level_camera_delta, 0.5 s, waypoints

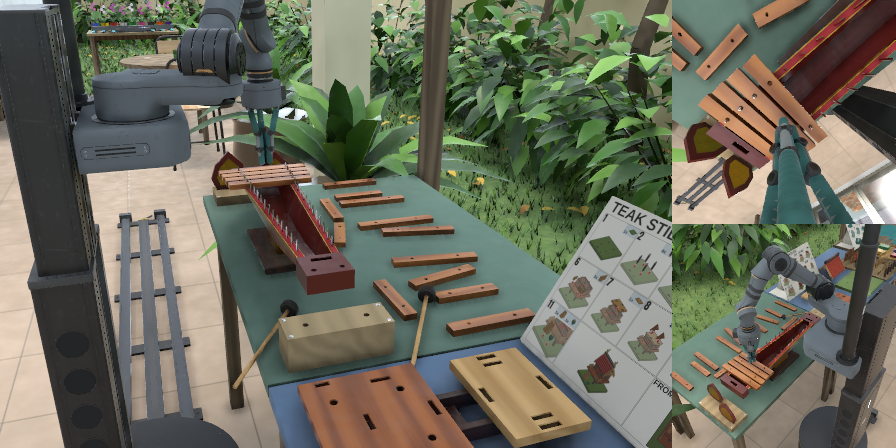R -183 434 1514, 2 100 0, 30 -1 -95, 8. Base. Camera 614, 0 38 93, 100 0 0

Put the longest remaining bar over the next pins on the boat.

R503499509500500501493 B500500500
